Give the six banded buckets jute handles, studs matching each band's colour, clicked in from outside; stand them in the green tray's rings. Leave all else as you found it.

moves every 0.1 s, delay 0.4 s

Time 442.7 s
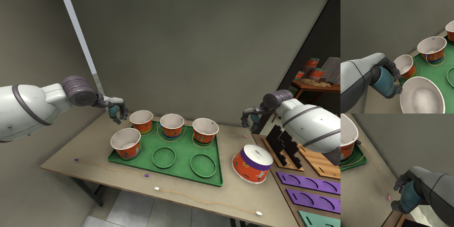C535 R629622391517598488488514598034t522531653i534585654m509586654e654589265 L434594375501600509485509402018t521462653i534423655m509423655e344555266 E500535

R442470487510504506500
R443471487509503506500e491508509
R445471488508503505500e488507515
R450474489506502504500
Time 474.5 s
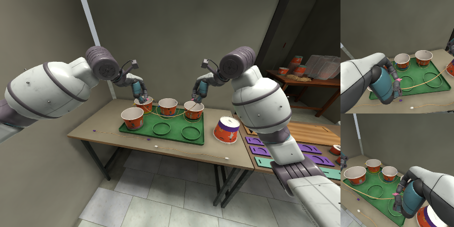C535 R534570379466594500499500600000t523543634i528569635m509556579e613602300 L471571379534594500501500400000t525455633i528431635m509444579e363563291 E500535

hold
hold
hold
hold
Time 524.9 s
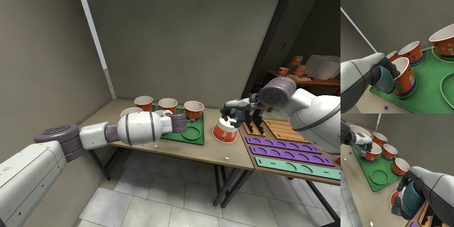C535 R581597367501600500466500594007t525538632i527576634m508554589e661577260 L496626397485593533541537417000t521450653i533432655m509433654e406581316 E500535

Lt500501500i500499500m500499500
Lt500504500i500496500m500496500
Rt501500500 Lt500509500i500492500m500492500
hold
hold
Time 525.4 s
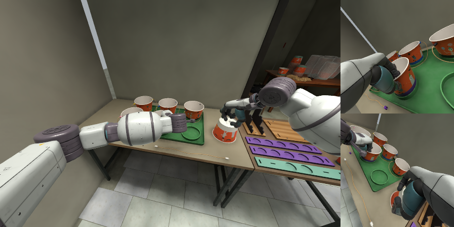C535 R581597367501600500466500594010t524537633i526580636m508554593e661577260 L496626397484593533541537417001t521452653i533431655m509432654e406581316 E500535

Li500499500
Lm500499500
L500499500
L500496500
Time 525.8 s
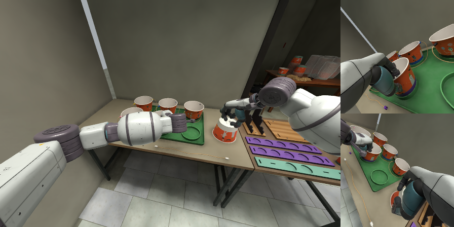C535 R581597367501600500466500594010t524537633i526580636m508554593e661577260 L496626397484593533541537417016t521460653i533423655m509424654e406581316 E500535

L500490500
L500480499
L500471498e497486503
L500464498e498481505
L500462499500500500500e499481505
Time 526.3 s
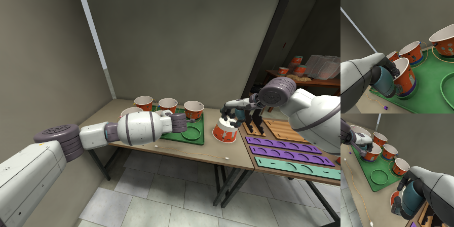C535 R581598367501600500466500594010t524537633i526580636m508554593e661577260 L496625397484593533541537417018t521461653i533423655m509423654e406580317 E500535

L500469499e499486504
L501478500e500490503
L500491500e501494502
Le501497501
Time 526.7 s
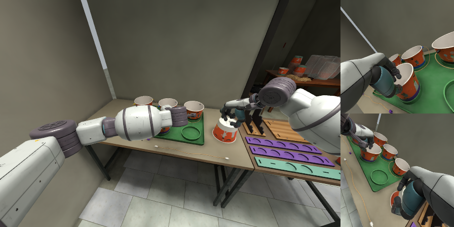C535 R581598367501600500466500594010t524537633i526580636m508554593e661577260 L496612396485593534541537417018t521461653i533423655m509423654e405574318 E500535

hold
L500500500
B500500502
B501502510
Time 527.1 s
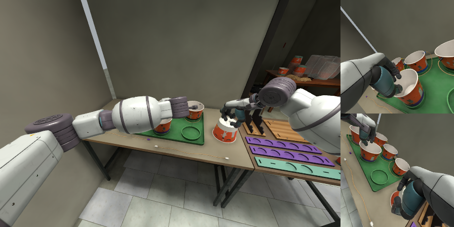C535 R581597367501600500466500594010t524537633i526580636m508554593e661577260 L496604396485593534541537417018t521461653i533423655m509423654e405570319 E500535

B503506524
B505510539
B506513552
B507516563
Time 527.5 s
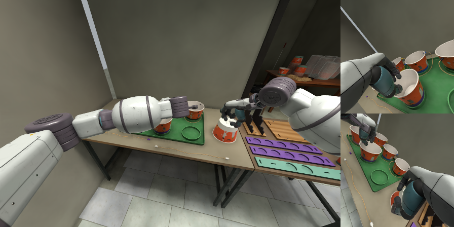C535 R581597367500600500466500594010t524537633i526580636m508554593e660577260 L496604396484593534541537417018t521461653i533423655m509423654e405570319 E500535

B507518570
B508518572
B508518572
B507517569
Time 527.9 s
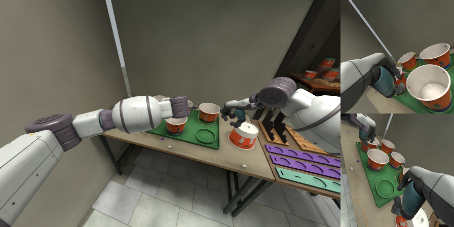C535 R581598367500600500465500594010t524537633i526580636m508554593e661577260 L496604396484593534541537417018t521461653i533423655m509423654e405570319 E500535

B506515562
B506513551
B505510538
B503506524
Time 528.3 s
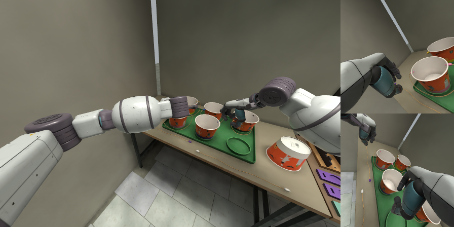C535 R581598367501600499466501594010t524537633i526580636m508554593e661577260 L496604396485593533541537417018t521461653i533423655m509423654e405570319 E500535

hold
hold
B500500500
R500500500500500500500 L500500500500500500500t500502501i500496501m500501500
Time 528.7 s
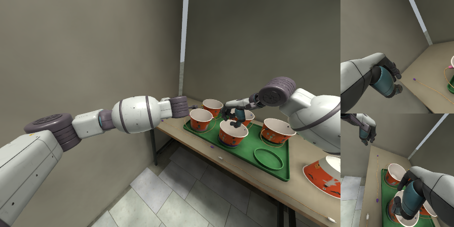C535 R581597367501600499466501594010t525537633i526580636m508554593e662577260 L496604396485593533541537416018t521461653i533423655m509423654e406570319 E500535

R498500501 Lt500514502i499483503m499510492
L498501501t500532503i496465503m498522470
Lt500544499i492457498m499520452
Lt501539496i493464495m500509453
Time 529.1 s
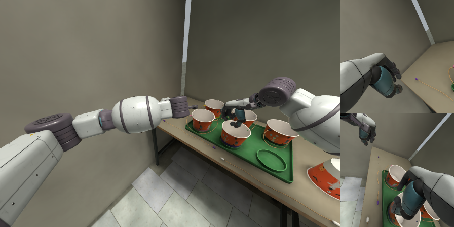C535 R581598367501600500466501594010t525537633i526580636m508554593e660577260 L496604396485593534541537417018t521462653i533422655m509423654e405571319 E500535

Lt501525496i493480495m501503472
Li495492497m501502489
Lt500504499m501501494
Li498501500
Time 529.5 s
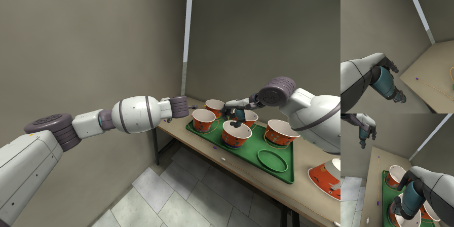C535 R581597367501600500466501594010t525537633i526580636m508554593e661577260 L496604396485593533541537416070t521502655i527379655m508445608e405571319 E500535

R498496502500502500500 L497500499500501500500t499497501i499501500
R494490505500504501500 L492499496499504500500t500493501i500503500m500500499
R483489513499508502500 L483498494497507499500t500490501i500506500
R471494522499513503500 L475497491495511499500t500489501i500507500
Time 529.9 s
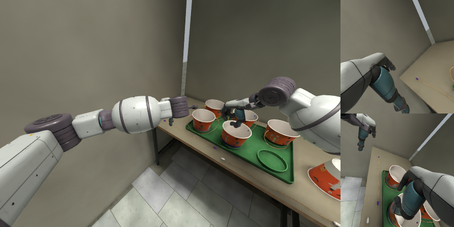C535 R581597367501600500466501594010t525537633i526580636m508554593e661577260 L496604396485593533541537416083t522514652i522375654m509446594e405571319 E500535

R461504532499516503500 L468498489494513499500t500489500i500508499e453491477
R455515537499518503500 L466498488494515498500t500489500i500508499e450489472
R452523539500519503500 L466497488494516498500t500489500i500509500e451489469
R451525540501519503500 L466497487494516498500t500491498i500510496e454490467
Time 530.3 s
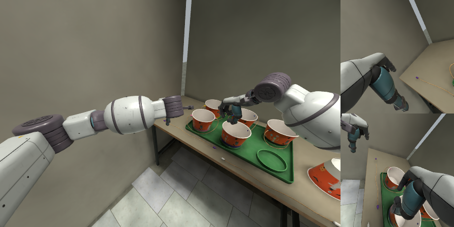C535 R574594372498600499477501597010t525537633i526580636m508554593e655580270 L490603393488594531533533412069t522504653i522383655m509446593e395570315 E500535

R451526540501518503500 L466497487494515498500t500490493i500511491e457490466
R451525539501518503500 L466496487493515499500t501489486i501511485e459489465
R450525539502518504500 L466496487493516499500t502489482i503509484e463487465
R450526539502519504500 L467497487494516500500i503509489
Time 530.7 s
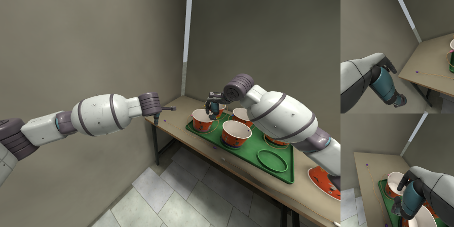C535 R555602388491600498504502600010t525537633i526580636m508554593e636590289 L476602388496597525512525404050t522491653i522394654m509446593e375565302 E500535

R451526539502519503500 L467498488494515500500t501493493i502509495
R451526539502519503500e439508527 L467497488493515501500t500492498i501510499
R451526539503519503500e438505524 L466497488493516501500t500490499i500505500
R452527539504518503500e436504521 L467497488494516501500i500505500
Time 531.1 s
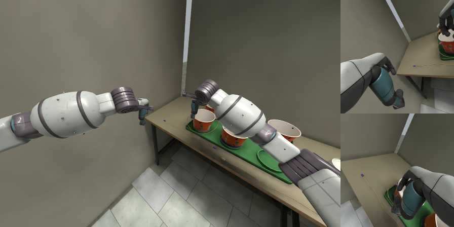C535 R534613405485599502530503595010t525537633i526580636m508554593e612597303 L462601382501599517490517402030t524477636i525408636m509446593e359560287 E500535

R455533535504518503500e437505516 L467497487494515501500i500504500
R460539531504518502500e440505511 L467496487494514501500t501500500
R467546525503515502500e447506505 L468497488495512501500t500499500i500502500
R474551520503510502500e455507501 L470497489496509501500t500498500
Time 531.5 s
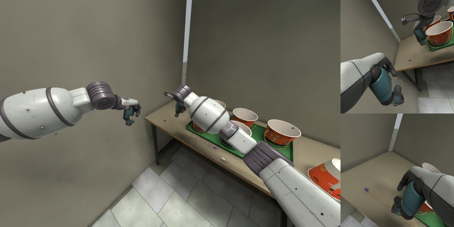C535 R513624422481598508554504584010t525537633i526580636m508554593e586599314 L448600376501600508468508406016t524468633i526417635m509446593e349556274 E500535

R482546515503506501500e466507498 L475497491497505500500t500500499i500502499
R488534510502503500500e477505499 L483499493t500496498i501505498m500500497
R494519505 L491500495t500498500i500499500m500500499
R498508502 Lt500497500i500502500m500500499
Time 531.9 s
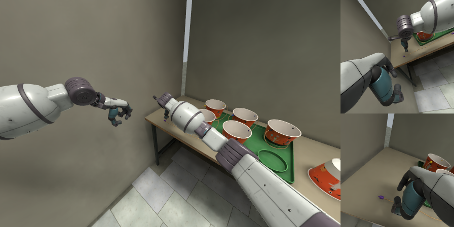C535 R499642433480597514570504571010t525537633i526580636m508554593e563601317 L435599370500600501452501412012t524466633i526420635m509446593e343552264 E500535

R500501501 Lt500500501i500497501m500500502
Lm500500501
hold
hold
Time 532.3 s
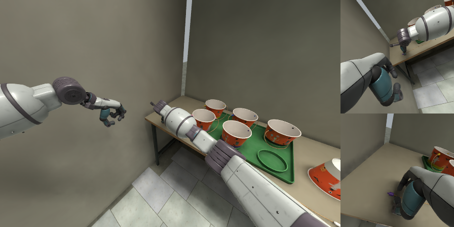C535 R495651436480597516572503569010t525537633i526580636m508554593e556602316 L430598368500600500450500413009t524463633i526422635m509446592e341551260 E500535

hold
L499500500
hold
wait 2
R499501501
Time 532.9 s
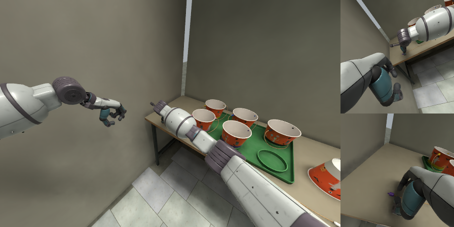C535 R495652436480597516572503569010t525537633i526580636m508554593e556602316 L430598368500600500450500413009t524463633i527420635m509446593e341551260 E500535

R498502503
R497502504
R496502504
R496502504500501500500
R497502504
R497502504
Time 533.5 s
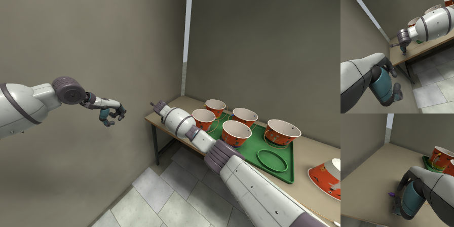C535 R494652437480597516572503569010t525537633i526580636m508554593e554602317 L430598368500600500450500413009t524463633i527420635m509446593e341551260 E500535

R498504502
R499504501
R501506500
R501506500
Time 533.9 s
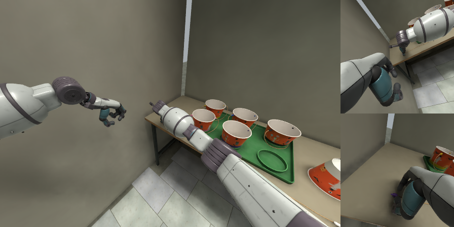C535 R493653439480597516573503568010t525537633i526580636m508554593e551600317 L430598368500600500450500413009t524463633i527420635m509446593e341551260 E500535

R500506500
R500500500
hold
R500500500i499500500
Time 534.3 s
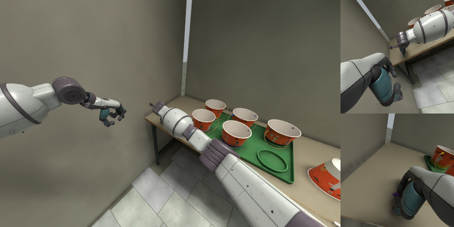C535 R493655439480597516573503569010t525537633i526580635m508554593e550601317 L430598368500600500450500413009t524463633i527420635m509446593e341551260 E500535

hold
R500500500
hold
Rt499502500i500498500
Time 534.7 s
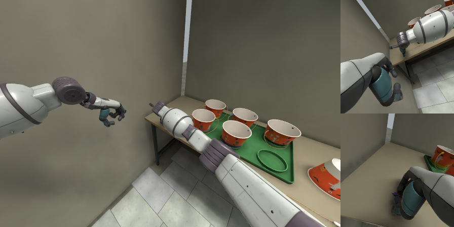C535 R493655439480597516573503569010t525537633i526580635m508554593e550601317 L430598368500600500450500413009t524463633i527420635m509446593e341551260 E500535

Rt500504500i501495500
hold
Rt500503500i500495500
Rt500502500i500495500
Ri500495500
Rt500503500i501495500
Rt500503500i501495500
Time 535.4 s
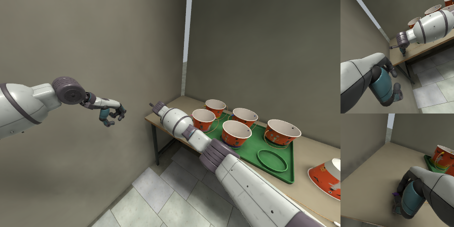C535 R493655439480597516573503569004t524540633i527575635m508554593e550601317 L430598368500600500450500413009t524463633i527420635m509446593e341551260 E500535

Rt500504500i501495500
Rt500501499i500498499
Rt501505497i501496496m500500497
Rt501508496i501493495m500499496
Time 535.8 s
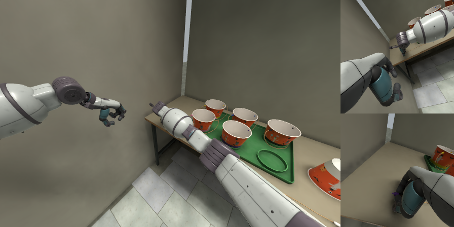C535 R493655439480597516573503569000t524542633i527570635m508554593e550601317 L430598368500600500450500413009t524463633i527420635m509446593e341551260 E500535

Rt501508496
Rt501509497i501492497m500500496
Rm500500496
Rm500500496
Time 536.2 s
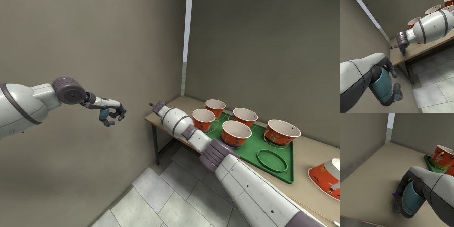C535 R493655439480597516573503568000t524543633i528569635m508554591e550601317 L430598368500600500450500413009t524463633i527420635m509446593e341551260 E500535

Ri502492496m500500496
hold
Rm500500496
hold
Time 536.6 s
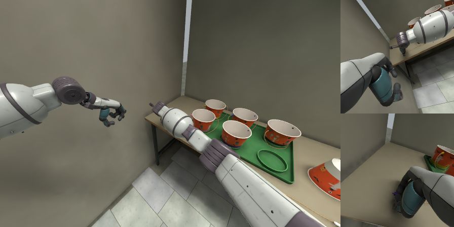C535 R493655439480597516573503569000t525544633i527568635m509554586e550601317 L430598368500600500450500413009t524463633i527420635m509446593e341551260 E500535

Rm500501497
hold
hold
Rm500501499
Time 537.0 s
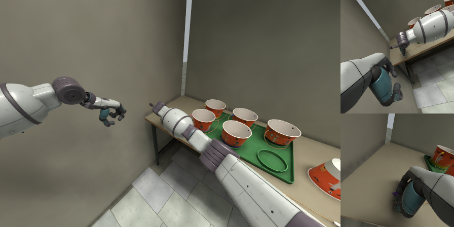C535 R493655439480597516573503569000t525544633i528568635m509554582e550601317 L430598368500600500450500413009t524463633i527420635m509446593e341551260 E500535

R500499500
R501494499 L502499500501500501500
R504486497 L505498500502501502500
R510475492 L508496500503502503500
R518467485 L510494500504502505500
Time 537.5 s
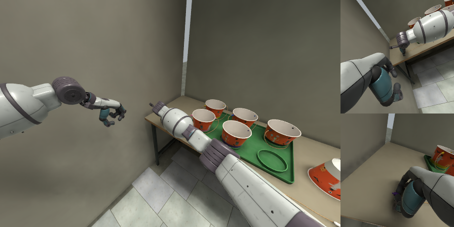C535 R493655439480597516573503569000t525544633i528568635m509555579e550601317 L430598368500600500450500413009t524463633i527420635m509446593e341551260 E500535

R527460477e542504496 L512493499504502505500
R534458471500500501500e550504493 L513494499505502505500
R539457468501500503500e554506489 L512494500505502506500
R541458466503500505500e556509484 L512494500505502506500
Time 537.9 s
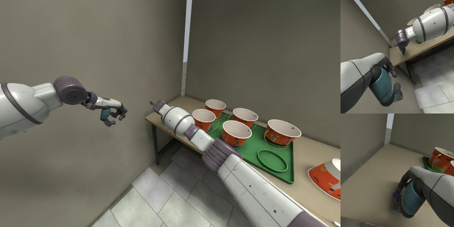C535 R496647437480597517573503569000t525544633i528568635m509556579e558602317 L432597368497600503449501414009t524463633i527420635m509446593e342551261 E500535

R542459465505500507500e557511479 L511494500505502505500
R543460464506500510500e557511474 L511494499504502505500
R543460463507500511500e555510470 L512494499504502506500
R543459464508500511500e553508467 L512494500505502506500
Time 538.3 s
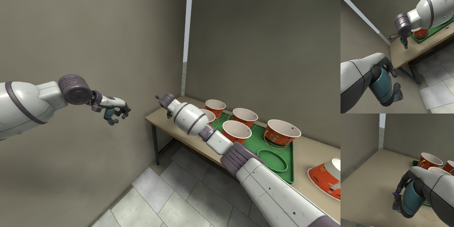C535 R510629425478596519573503568000t525544633i528568635m509556579e581605312 L436594369489599510446503416009t524463633i527420635m509446593e343551265 E500535

R543461464508500511500e551507466 L512495500505502506500
R543461464508500511500e549505464 L512494500505502505500
R543461464508499511500e547503462 L511495500504502505500
R543460464509499511500e546500460 L511494500505502506500
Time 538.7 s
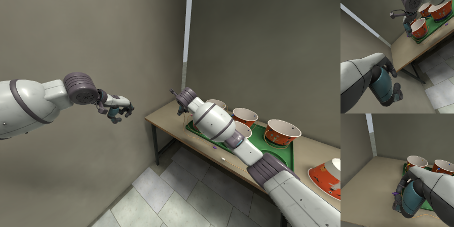C535 R527611410465589530572505569000t525544633i528568635m509556579e605609300 L441592369481597517444504418009t524463633i527420635m509446593e345550269 E500535

R543461464509500511500e544499458 L512495499505502506500
R544461464508500512500e542497456 L512494499505502506500
R543460464508500512500e540495453 L511494500505502505500
R541460465509500511500 L511495500505502505500
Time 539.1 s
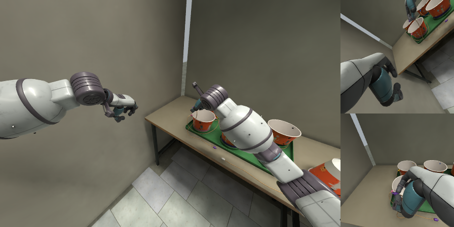C535 R545594395452578541571507570000t525544633i528568635m509556579e625610284 L445589369475594525441505420009t524463633i527420635m509446593e348550273 E500535

R536457470509500511500 L511495500505503505500
R529453476509499511500 L511495499505503505500
R519445486509499511500 L511495500505502505500
R509440493509500511500t502509496e503491508 L511495500505502505500
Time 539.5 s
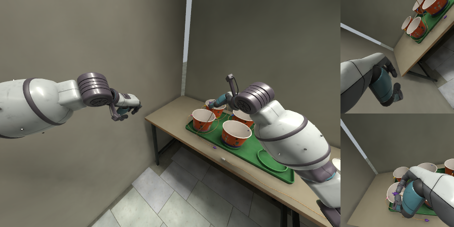C535 R563576380441563550570510571000t525544633i528568635m509556579e642609265 L450586369468589533438506422009t524463633i527420635m509446593e350550277 E500535

R503437499509500511500e497490519 L511496501505502505500
R500436500509500511500e493490525 L511496500505502504500
R499437501509500511500e490489528 L511494500506502504500
R497443502509500510500e488490529 L511495499506502505500
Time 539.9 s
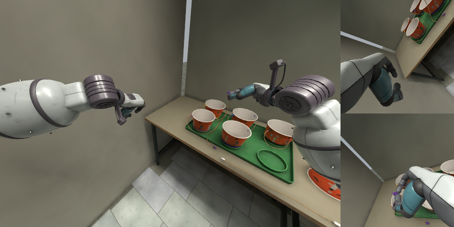C535 R573554372432545557568511573000t525544633i528568635m509556579e647606260 L455584370463584541435508425009t524463633i527420635m509446593e353550282 E500535

R493450505508500509500e485492530 L512494499505502505500
R490459508507500509500e483494530 L511495500505502505500
R486465511507500508500e481496529 L510495501506502505500
R484468512507500508500e479497528 L512496500506503505500
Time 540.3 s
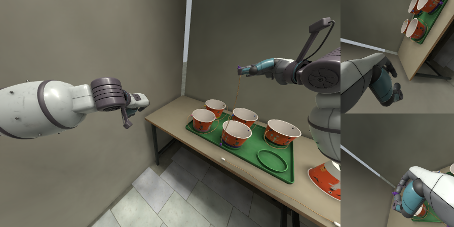C535 R573526372426527562566512574000t525544633i528568636m509556579e643601271 L459582370459578548432509427009t524463633i527420635m509446593e357550286 E500535

R484468512507501508500 L514495500505502505500
R484470512507501508500 L521497500505502505500e516498518
R484470511507500508500 L534498501506503505500e527499527
R485470512507500507500 L547499502507503505500e539502536
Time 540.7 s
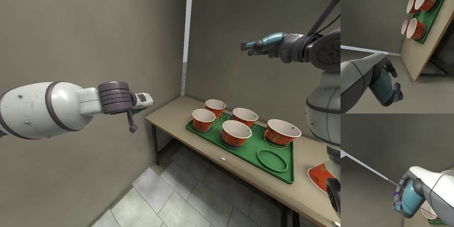C535 R568508375423511563564513576000t525544633i528568636m509556579e635597284 L464579370455570555429510430009t524463633i527420635m509446593e360549290 E500535

R486470512506500507500 L559500503508503505500e553504543
R485470512506500508500 L566502503509503505500e560504544
R485469512507500508500 L568502503509503505500e565503541
R485471511507501507500 L568502503508503506500e568502537
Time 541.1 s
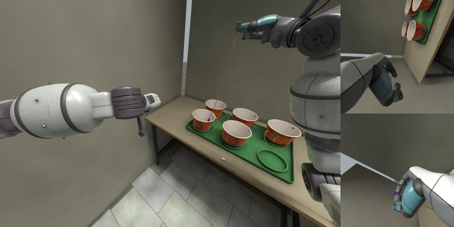C535 R561494380423496564563513577000t525544633i528568636m509556579e626595295 L475577371452562563426510434010t524463633i527420635m509446593e371549301 E500535

R487475509505501506500 L568501503508503506500e568502531
R490482507504500505500 L568501502509504505500e568502525
R495488504503500504500 L568501502509504505500e567499521
R498496501 L567503503508504505500e566500516
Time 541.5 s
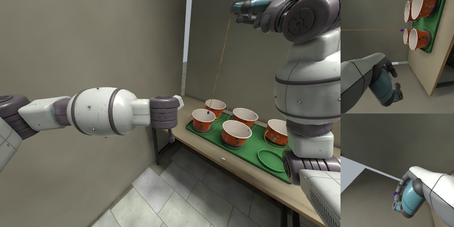C535 R555480385424482563562512578000t525544633i528568636m509556579e615591305 L503577373451550571422512438010t524463633i527420635m509446593e398551319 E500535

L564502504508503505500e562497512
L557501503507503505500e556497507
L542502501505503504500e541501503
R499499500 L525500501503502502500e523499501
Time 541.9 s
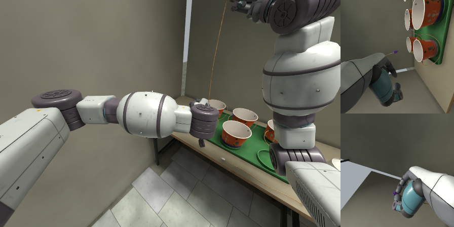C535 R551473388426475562561513578000t525544633i528568636m509556579e609590309 L532577374450537579419512443010t524463633i527420635m509446593e428551329 E500535

L510501501
hold
hold
hold
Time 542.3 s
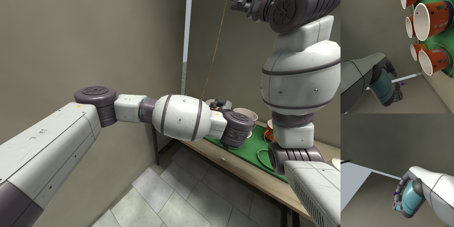C535 R551473388426474562561513578000t525544633i528568636m509556579e609590309 L553578376451526583416512446010t524463633i527420635m509446593e446551331 E500535

hold
hold
hold
L500500500
